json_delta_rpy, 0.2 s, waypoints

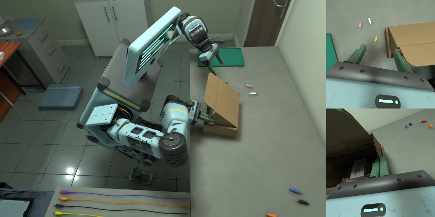R 518 -103 111, 94 -7 -34, -9 -100 -3, 1. L 530 174 206, 54 -11 -83, -36 -93 -11, 80. Base. Camera 478 -726 927, -19 62 -76, 98 19 -9

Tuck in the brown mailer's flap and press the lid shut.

{"right": {"position": {"x": 1.6, "y": -0.6, "z": -2.1}, "rotation": {"roll": -0.2, "pitch": 1.2, "yaw": -0.1}, "grip": 0.00}, "left": {"position": {"x": 11.5, "y": 1.1, "z": 29.4}, "rotation": {"roll": 6.7, "pitch": 2.1, "yaw": -15.7}}, "base": {"forward": -0.1, "left": 0.0, "turn_left": 0.0}}
